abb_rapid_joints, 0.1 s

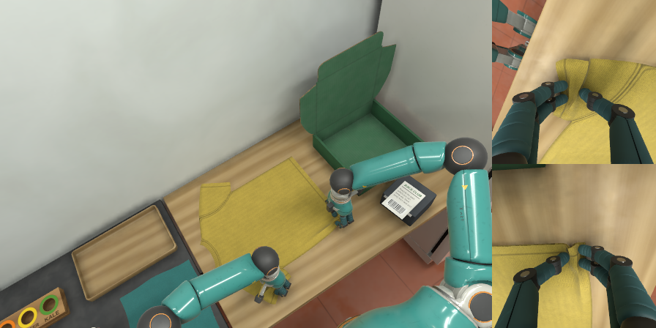R joints -33 145 54 111 -67 61 57, 453 -215 17, 0 1 -100, -100 3 0, 12, tips 0 -16 145, 12 14 146, -12 14 146. L joints 133 59 -100 126 -81 68 120, 393 85 18, 0 0 -100, 88 48 0, 17, tips 0 17 145, 12 -17 146, -12 -17 146. Torso joints 366. Base. Camera 76 184 1189, 52 -19 -83, -54 -83 -15
T_ROB_R: MoveAbsJ [-32.6,144.8,54.5,110.9,-67.1,60.9,57.0], vmax, fine, tool0;
T_ROB_R: g_MoveTo 12.5;
T_ROB_R: Set_thumb [0.0,-15.6,144.8];
T_ROB_R: Set_index [11.5,14.0,146.0];
T_ROB_R: Set_middle [-11.5,13.9,146.3];
T_ROB_L: MoveAbsJ [132.6,58.8,-99.6,125.8,-80.5,68.4,119.5], vmax, fine, tool0;
T_ROB_L: g_MoveTo 16.6;
T_ROB_L: Set_thumb [0.0,16.7,145.3];
T_ROB_L: Set_index [11.5,-17.4,146.0];
T_ROB_L: Set_middle [-11.5,-16.6,146.3];
Set_torso [365.6];
Set_base [0.0,0.0,0.0];

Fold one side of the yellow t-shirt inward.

T_ROB_R: MoveAbsJ [-33.1,145.3,54.4,109.9,-66.8,60.8,56.4], vmax, fine, tool0;
T_ROB_R: g_MoveTo 6.2;
T_ROB_R: Set_thumb [0.0,-12.6,145.7];
T_ROB_R: Set_index [11.5,10.0,147.0];
T_ROB_R: Set_middle [-11.5,9.9,147.3];
T_ROB_L: MoveAbsJ [132.2,59.0,-99.9,125.3,-80.7,68.4,118.8], vmax, fine, tool0;
T_ROB_L: g_MoveTo 9.3;
T_ROB_L: Set_thumb [0.0,12.7,145.3];
T_ROB_L: Set_index [11.5,-13.4,146.0];
T_ROB_L: Set_middle [-11.5,-12.6,146.3];
Set_base [0.1,-0.1,0.0];
